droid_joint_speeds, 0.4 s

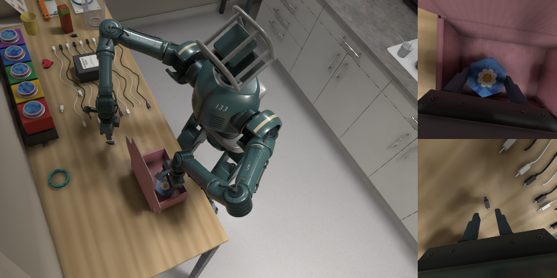R joints 108 53 -119 112 -85 73 98, 416 -244 86, -2 -1 -100, -68 -74 2, 34. L joints 101 28 -121 127 -116 61 87, 366 74 41, 26 -9 -96, -33 -94 0, 77. Torso joints 418. Base. Camera 824 510 1415, -46 -30 -83, -73 66 17

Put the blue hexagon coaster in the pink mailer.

[0.00, 0.00, 0.00, 0.00, 0.00, 0.00, 0.00, 0.69, -0.13, -0.03, -0.05, -0.07, -0.15, -0.03, 0.04, 0.39, -0.001, 0.000, 0.000, 0.000]
